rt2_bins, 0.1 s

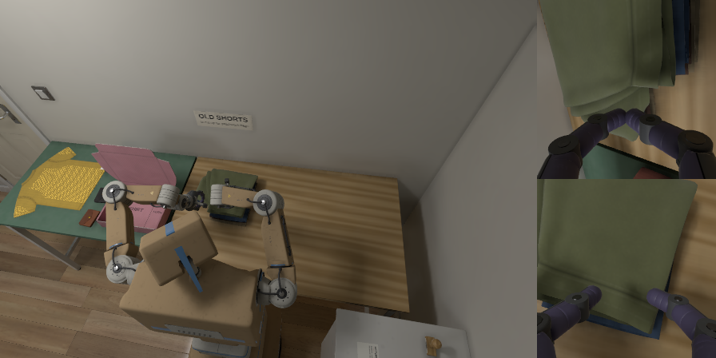R 475 13 948, 49 7 -87, 16 -99 0, 41, tips 0 -31 146, 0 27 147. L 463 161 942, 58 -11 -81, -80 14 -59, 0, tips 0 7 144, 0 -7 147. Base. Camera -260 -321 2144, 59 12 -80, 14 -99 -5

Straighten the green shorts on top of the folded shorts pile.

0 127 129 124 128 128 124 203 128 131 128 128 128 128 127 129 129 128 128 128 255 128 128 128 128 128 128 128 128 128
